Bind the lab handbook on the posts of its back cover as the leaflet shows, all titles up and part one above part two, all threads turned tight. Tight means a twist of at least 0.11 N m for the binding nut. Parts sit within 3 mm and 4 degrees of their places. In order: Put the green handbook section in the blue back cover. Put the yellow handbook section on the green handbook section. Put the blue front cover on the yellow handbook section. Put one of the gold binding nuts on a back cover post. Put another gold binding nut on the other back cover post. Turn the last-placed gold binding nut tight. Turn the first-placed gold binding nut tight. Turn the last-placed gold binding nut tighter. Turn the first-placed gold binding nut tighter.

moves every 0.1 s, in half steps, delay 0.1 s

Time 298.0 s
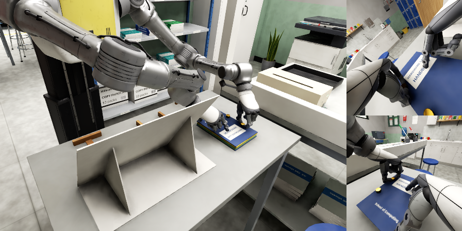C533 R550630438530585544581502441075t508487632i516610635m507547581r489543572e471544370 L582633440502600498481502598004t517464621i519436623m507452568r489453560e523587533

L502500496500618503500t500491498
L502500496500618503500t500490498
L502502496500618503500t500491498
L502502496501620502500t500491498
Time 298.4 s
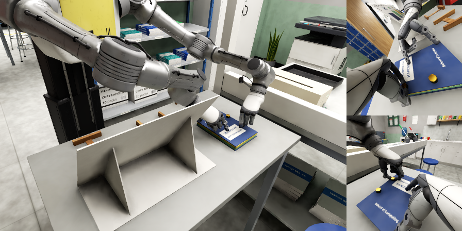C533 R550630438530585544581502441075t508487632i516610635m507547581r489543572e471544370 L582633440499600497567503574004t517463622i519435623m507452568r489453560e539569510

L499500496501598502500t500496499i501505499
L497500497501564502500t500501500i500501500
L497500500503532500500i500501500
Lt500501500i500500499
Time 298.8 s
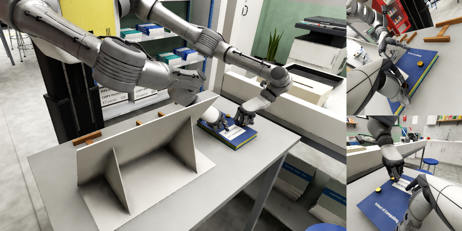C533 R550630438530585544581502441075t508487632i516610635m507547581r489543572e471544370 L582633439497600497596504526005t517464622i518434623m507452568r489453560e541561490

L498502501503478500500t500501500i500499500
L498502501502436499500t500502500
L500500506500408500500t499504500i499497500
L500500506498398501500t499504500
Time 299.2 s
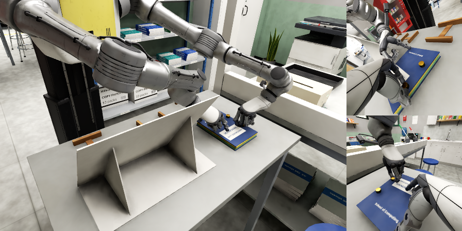C533 R550630438530585544581502441075t508487632i516610635m507547581r489543572e471544370 L582633439498600499592503540007t517465621i519433623m507452568r489453560e541563496

L500500503497396500500t499504500i499496500
L498500501497396500500m500501502r500501502
L497500503497396500500
L498500501496396498500i500499501m500501512r500503511
